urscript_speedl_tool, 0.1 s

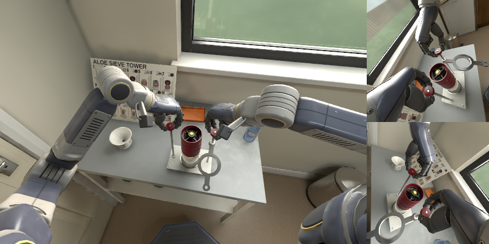R 107 439 304, 1 100 -1, -55 1 83, 17, tips 26 32 123, 26 66 125, 4 61 124, -9 40 59, -21 40 53. L -45 440 330, 0 100 -1, -88 0 -48, 20, tips 15 -30 124, 24 -65 125, 6 -65 124, -10 -40 59, -21 -40 54. Base. Head -5 52. Camera 683, 0 78 62, 100 0 0

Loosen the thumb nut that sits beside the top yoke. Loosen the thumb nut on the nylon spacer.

speedl(in_tool([0.000, 0.002, -0.003, -0.08, 0.00, -1.04]), a=5) # right
rq_move(248) # right
set_thumb([-0.025, -0.042, 0.020]) # right
set_index([0.005, 0.021, 0.011]) # right
set_middle([0.001, 0.027, 0.010]) # right
set_ring([0.000, 0.000, 0.000]) # right
set_little([-0.003, 0.010, -0.008]) # right
speedl(in_tool([0.002, -0.001, -0.008, 0.00, 0.01, -1.02]), a=5) # left
rq_move(240) # left
set_thumb([0.000, 0.034, 0.031]) # left
set_index([-0.004, -0.027, 0.010]) # left
set_middle([0.000, -0.016, 0.019]) # left
set_ring([0.000, 0.000, 0.000]) # left
set_little([0.000, 0.000, 0.000]) # left
set_base([0.000, 0.000, 0.00])
set_head([0.00, 0.00])
